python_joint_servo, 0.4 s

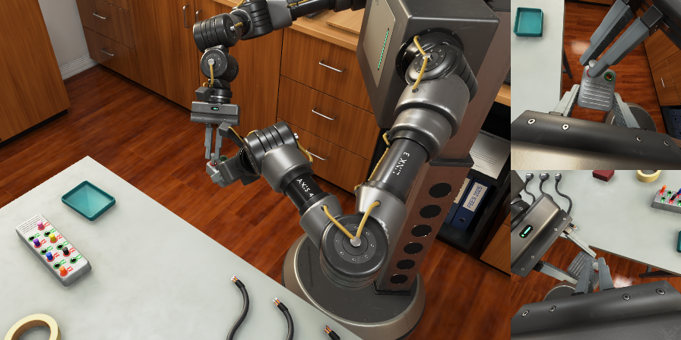R joints 72 -5 -69 77 -66 -14 -106, 512 198 182, 5 64 -76, 100 -8 -1, 10. L joints 49 57 -53 129 -63 -22 -87, 476 218 143, 41 -50 -76, -77 -64 0, 58. Torso joints 757. Camera 417 975 864, -1 -73 -68, -100 -2 3
right.servo_j([1.265, -0.079, -1.210, 1.347, -1.154, -0.244, -1.857])
right.gripper.move(0.010)
left.servo_j([0.863, 0.992, -0.918, 2.253, -1.099, -0.387, -1.519])
left.gripper.move(0.058)
torso.move(0.757)

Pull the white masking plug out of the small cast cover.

right.servo_j([1.284, -0.075, -1.197, 1.370, -1.177, -0.241, -1.826])
right.gripper.move(0.000)
left.servo_j([0.864, 0.992, -0.919, 2.254, -1.099, -0.386, -1.517])
left.gripper.move(0.048)
